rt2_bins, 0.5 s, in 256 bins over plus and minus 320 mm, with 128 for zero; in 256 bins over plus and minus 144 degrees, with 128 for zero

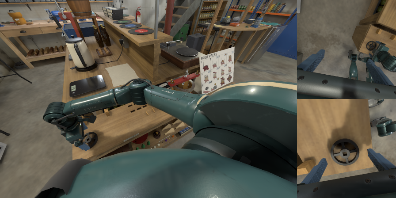R 443 93 74, 0 -1 -100, -99 12 0, 106. L 482 332 408, 0 0 -100, 0 -100 0, 110. Base. Head -35 46. Camera 95 -46 565, 56 -40 -72, -58 -82 0

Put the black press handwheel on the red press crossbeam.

0 128 129 127 128 128 129 9 128 128 128 128 128 128 0 128 128 128 128 128
